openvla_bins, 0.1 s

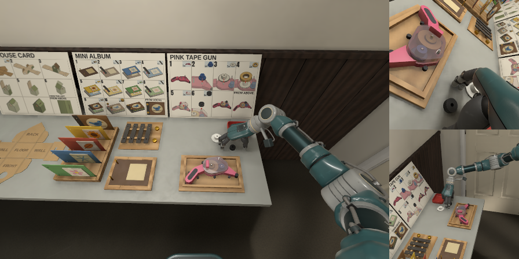R 170 76 789, 0 61 79, -100 -7 6, 81, tips 15 -1 125, 24 95 126, 6 96 125, -10 39 63, -22 39 58. Base. Head 0 52. Camera 685, 0 -61 -79

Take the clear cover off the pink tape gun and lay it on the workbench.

128 128 128 128 128 128 230 128 128 128 128 128 128 128 128 128 128 129 128 128 128 128 128 128 128 128 128
